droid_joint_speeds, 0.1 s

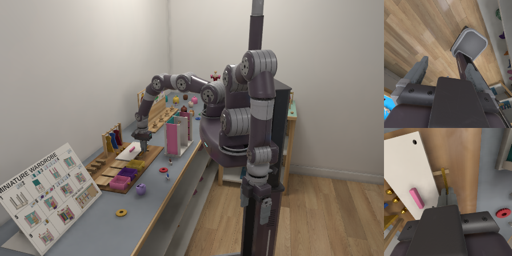R joints 42 78 7 66 0 29 73, 417 -513 42, 1 -1 -100, -91 42 -1, 5. L joints 95 -3 56 124 1 3 -77, 45 374 207, 0 0 -100, 33 -94 0, 94. Torso joints 848. Base. Camera 388 1180 867, -15 -91 -38, -99 16 -1

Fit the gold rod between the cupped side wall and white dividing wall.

[0.03, -0.39, 0.04, 0.30, 0.00, 0.05, -0.03, 1.00, 0.00, 0.00, 0.00, 0.01, 0.00, 0.00, 0.00, 0.00, 0.000, 0.000, 0.000, 0.00]
